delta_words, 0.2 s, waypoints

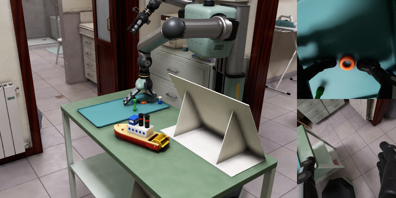R -109 351 2118, -64 73 -24, -14 20 97, 126, tips 0 -75 145, 23 74 147, 0 74 147, -23 74 147. L -24 648 1549, -3 100 -1, 99 3 17, 36, tips 0 28 129, 23 -100 131, 0 -26 130, -23 -102 129. Base. Camera 654, 0 37 93, 100 -1 0

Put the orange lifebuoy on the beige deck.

R right 0 tipaway 0 L close 19t500489500i500497497m500511500r500499500 B500500500
